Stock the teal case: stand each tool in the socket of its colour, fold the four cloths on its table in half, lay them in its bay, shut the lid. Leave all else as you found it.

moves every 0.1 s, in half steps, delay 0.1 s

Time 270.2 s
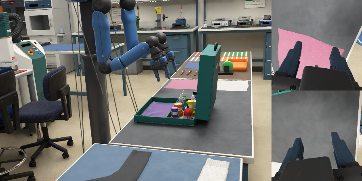C516 R534619706524597491408525531056e448594715 L550619752524597491409526532056e487594812

R543522571503500510500 L543522571505500511500
R542524576505500511500 L545524575505502511500
R544524577506502509500 L545524578503502510500
R544522577506502509500 L546524577503500510500
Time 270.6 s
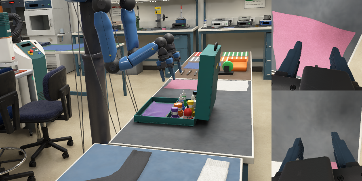C516 R543624722516598494407517533056e461593717 L560624768516599494407517533056e488594813

R544522577505500511500 L545524575506500509500
R544524577505500511500 L545522575506500509500
R544524577505500511500 L546524577505500511500
R544524577503502510500 L546524577505502511500
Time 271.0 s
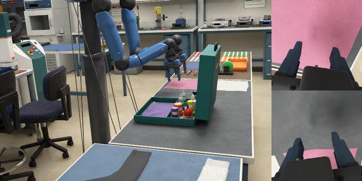C516 R553630739508600497406509534056e475590722 L570630785508600497406509534056e494593813

R543524574504502508500 L543524574506502509500
R537528565504500508500 L538530564504500508500
R530534551504500505500 L532536552503500507500
R523542533503500502500 L522542535
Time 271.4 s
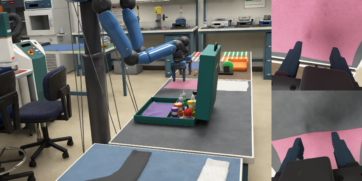C516 R562636754501600499406501535056e488584729 L579636800501600499406501535056e502592814

R513546519 L515544520
R508540510 L510540510
R505532506 L507532505
R505522503 L503522502
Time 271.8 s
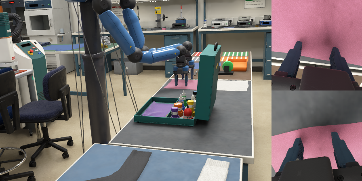C516 R565646758500600500406500535056e491582731 L583646804500600500406500535056e504592814

R503516502 L502514504
hold
L500502500
hold
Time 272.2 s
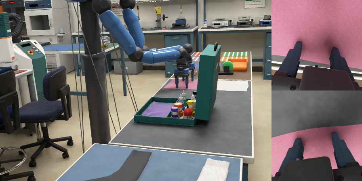C516 R566648759500600500406500535056e491581731 L583648805500600500406500535056e504592814

L500502500
R499504502500500500497 L500502500500500500497
hold
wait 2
R500504500500500500497
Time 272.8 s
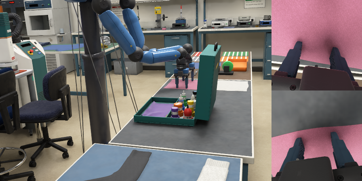C516 R566648759500600500406500535054e491581731 L583648805500600500406500535055e504592814

L500502500500500500497
R500504500500502500497
L500502500500500500497
R500504500500500500497
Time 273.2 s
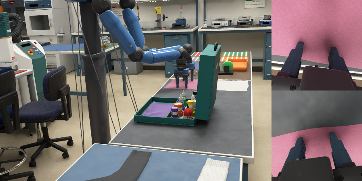C516 R566648759500600500406500535049e492581731 L583648805500600500406500535048e504592814

L500502500500500500497
R500504500500500500497
L500502500500500500497
R500504500500500500497
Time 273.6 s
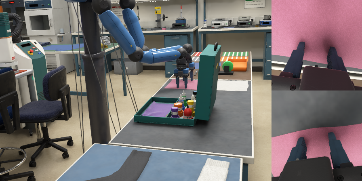C516 R566648759500600500406500535045e492581731 L583648805501600500406500535043e504592814

L503502500499500502497
R500504500500500500497
L500502500500500500497
R501504498500500500497
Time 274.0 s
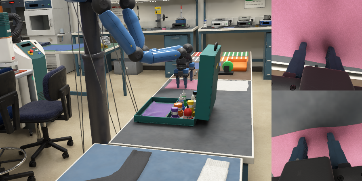C516 R566648759500600500406500535040e492581731 L583648805500600500406500535037e504592814

L500502500500500500497
R498504499500500500497
L500502500500500500497
R500504500500500500497
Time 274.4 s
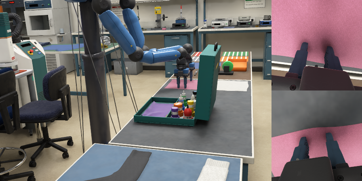C516 R566648759500600500406500535036e492581731 L583648805500600500406500535032e504592814

L500502500500500500497
R498504499500500500497
L500502500500500500497
R501504498500500500497
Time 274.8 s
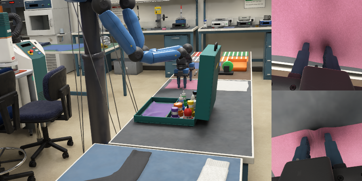C516 R566648759500600500406500535031e492581731 L583648805501600500406501535027e504592814

L500502500500500500497
R498504499500500500497
L501502498500500500497
R501504498500500500497
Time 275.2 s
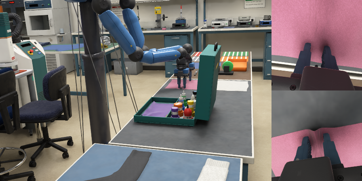C516 R566648759500600500406500535026e491581731 L583648805501600500406501535022e504592814

L500502500499500502497
R498504499500500500497
L501502498500500500497
R498504499500500500497
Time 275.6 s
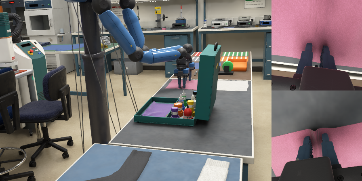C516 R566648759500600500406500535022e491581731 L583648805500600500406500535016e504592814

L500502500500500500497
R501504498500500500497
L500502500500500500497
R500504497500500500497
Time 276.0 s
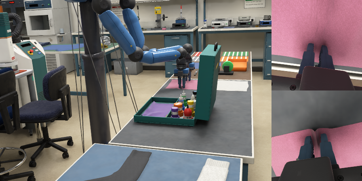C516 R566648759500600500406500535017e492581731 L583648805500600500406500535011e504592814

L500502500500500500497
R498504499500500500497
L500502500500500500497
R498504499500500500497
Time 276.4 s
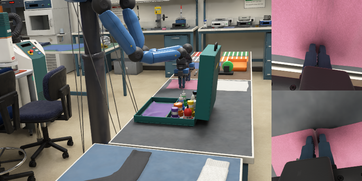C516 R566648759500600500406500535012e491581731 L583648805501600500406501535000e504592814

hold
R500504497500500500497
hold
R498504499499500502497
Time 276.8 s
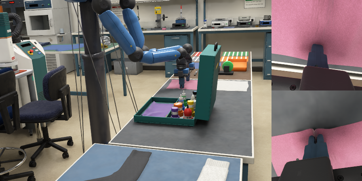C516 R566648759500600500406500535003e491581731 L583648805501600500406501535000e504592814

hold
R498504499500500500500
R498504499500500500507
hold
hold
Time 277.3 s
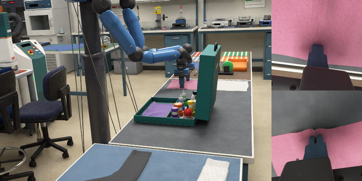C516 R566648759500600500406500535002e491581731 L583648805501600500406501535000e504592814

hold
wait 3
L500496500499500502540
L500490500499500502540
L503486500500500500540
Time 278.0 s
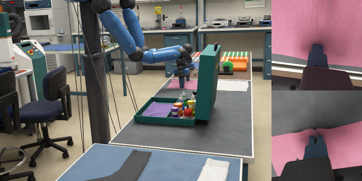C516 R566648759500600500406500535002e491581731 L583648805500600500406500535000e504592814

L503486500501500498540
L500492500500500500540
L500498500500500500540
L500502500500500500530
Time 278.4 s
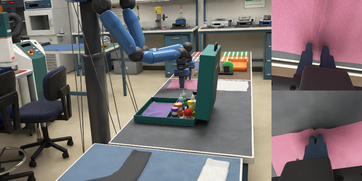C516 R566648759500600500406500535002e491581731 L583645805500600500406500535033e504592814

L500506500
L500512500
L500512500
L500512500
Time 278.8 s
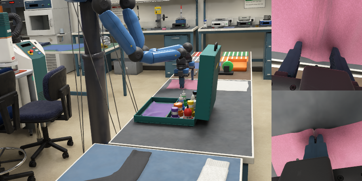C516 R566648759500600500406500535002e491581731 L583647805500600500406500535056e504592814

L501510498
hold
hold
L500504500500500500497
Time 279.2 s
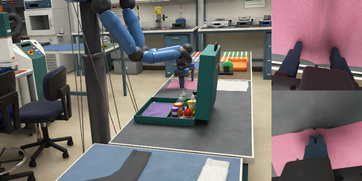C516 R566648759500600500406500535002e491581731 L583648805500600500406500535056e504592814

hold
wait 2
L500504500500500500497
hold
L501504498500500500497
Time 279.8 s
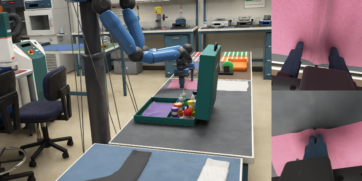C516 R566648759500600500406500535002e491581731 L583648805500600500406500535052e504592814

hold
L500504500500500500497
hold
L500504500499500502497
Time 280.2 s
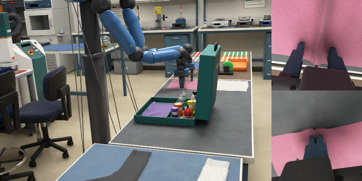C516 R566648759500600500406500535002e491581731 L583648805500600500406500535047e504592814

hold
L500504500500500500497
hold
L500504500500500500497
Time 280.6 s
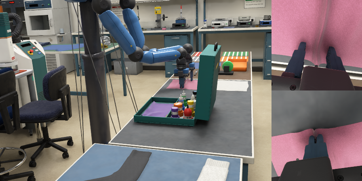C516 R566648759500600500406500535002e491581731 L583648805500600500406500535042e504592814

hold
L500504500500500500497
hold
L500504500500500500497
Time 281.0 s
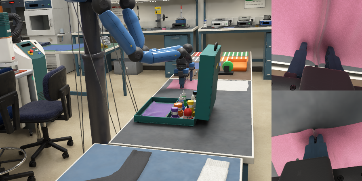C516 R566648759500600500406500535002e491581731 L583648805500600500406500535038e504592814

hold
L500504500500500500497
hold
L500504500500500500497
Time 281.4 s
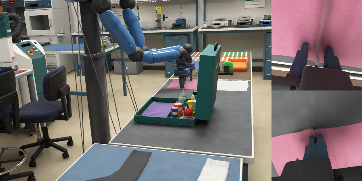C516 R566648759500600500406500535002e491581731 L583648805500600500406500535033e504592814

hold
L500504500499500502497
hold
L500504500500500500497
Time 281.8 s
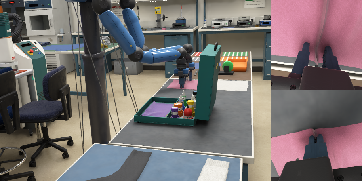C516 R566648759500600500406500535002e491581731 L583648805500600500406500535028e504592814

hold
L500504500500500500497
hold
L500504500500500500497
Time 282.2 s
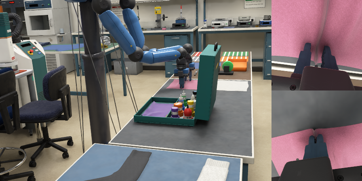C516 R566648759500600500406500535002e491581731 L583648805500600500406500535024e504592814

hold
L500504500500500500497
hold
L500504500500500500497
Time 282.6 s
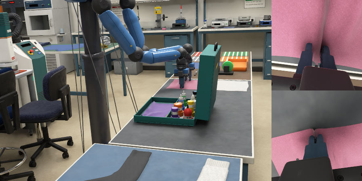C516 R566648759500600500406500535002e491581731 L583648805501600500406500535020e504592814

hold
L500504500499500502497
hold
L500504500500500500497
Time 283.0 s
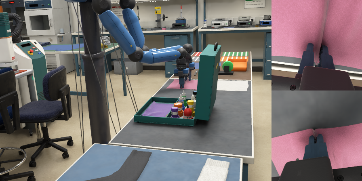C516 R566648759500600500406500535002e491581731 L583648805500600500406500535015e504592814

hold
L497504500500500500497
hold
L500504500502500501497
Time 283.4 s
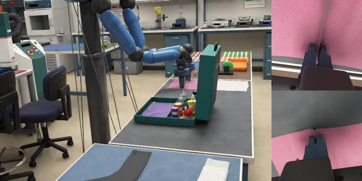C516 R566648759500600500406500535002e491581731 L583648805501600500406501535009e504592814

hold
L500504500499500502497
hold
hold
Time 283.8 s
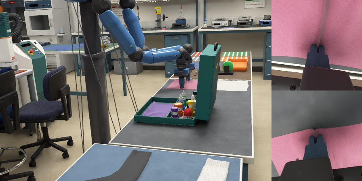C516 R566648759500600500406500535002e491581731 L583648805500600500406500535002e504592814

hold
R500496497500500500492 L500496500500500497500
R500486497500500497500 L500488500
R500474500498500496500 L500476500498500496500
